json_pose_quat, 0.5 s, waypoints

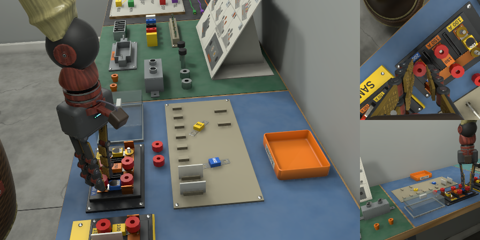R 433 28 58, 0 0 -100, 43 90 0, 23. Camera 696 -511 583, -15 81 -57, 99 15 -4
{"arm": {"position": [0.433, 0.028, 0.058], "rotation": [0.000, -0.220, -0.975, 0.001], "gripper": 0.023}}

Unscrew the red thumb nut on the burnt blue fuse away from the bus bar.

{"arm": {"position": [0.432, 0.028, 0.059], "rotation": [0.002, -0.241, -0.971, 0.000], "gripper": 0.038}}
